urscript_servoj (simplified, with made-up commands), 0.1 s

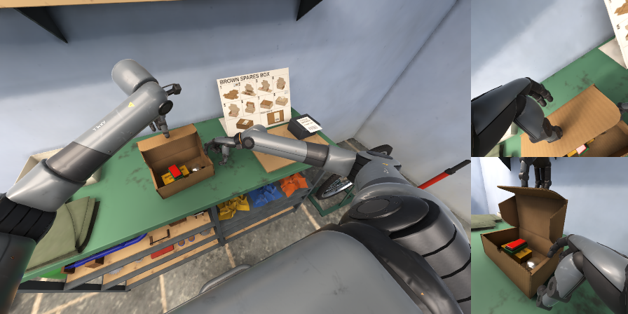R joints 26 60 -41 108 84 -31 11, 571 -122 79, -7 55 -83, 88 44 21, 40, tips 17 7 117, 27 83 119, 6 44 74, -13 40 67. L joints 65 31 -50 93 44 -97 68, 638 29 236, -15 -2 -99, -98 -14 15, 55, tips 17 -12 124, 27 -83 125, 6 -83 125, -16 -81 121. Torso joints 718. Base. Head -24 50. Camera 120 -31 609, 60 -26 -76, -40 -92 0
right: servoj([0.4557, 1.0468, -0.7239, 1.8806, 1.4594, -0.5420, 0.1925])
right: rq_move(149)
right: set_thumb([0.017, 0.007, 0.117])
right: set_index([0.027, 0.083, 0.119])
right: set_middle([0.006, 0.044, 0.074])
right: set_ring([-0.013, 0.040, 0.067])
left: servoj([1.1368, 0.5402, -0.8663, 1.6229, 0.7680, -1.6986, 1.1935])
left: rq_move(110)
left: set_thumb([0.017, -0.012, 0.124])
left: set_index([0.027, -0.083, 0.125])
left: set_middle([0.006, -0.083, 0.125])
left: set_ring([-0.016, -0.081, 0.121])
set_torso([0.718])
set_base([0.000, 0.000, 0.0000])
set_head([-0.4112, 0.8643])

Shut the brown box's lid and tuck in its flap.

right: servoj([0.4587, 1.0411, -0.7311, 1.8684, 1.4581, -0.5491, 0.1908])
right: rq_move(151)
right: set_thumb([0.017, 0.008, 0.116])
right: set_index([0.027, 0.082, 0.118])
right: set_middle([0.006, 0.044, 0.075])
left: servoj([1.0921, 0.5673, -0.8957, 1.7254, 0.7515, -1.7112, 1.2582])
left: rq_move(163)
left: set_thumb([0.018, -0.030, 0.121])
left: set_index([0.026, -0.072, 0.124])
left: set_middle([0.006, -0.078, 0.124])
set_torso([0.716])
set_base([0.000, 0.000, -0.0005])
